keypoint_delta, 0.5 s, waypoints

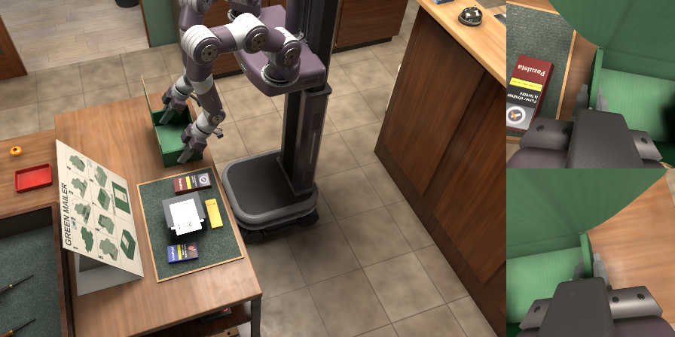R -338 1237 1238, -55 81 -18, -32 -1 95, 13. L -250 1237 1047, -56 81 -19, -31 0 95, 13. Base. Camera 1270, 0 78 63, 100 0 0

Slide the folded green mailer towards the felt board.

R501500498506500479492500520 L500501501494499521504500485 B500500500
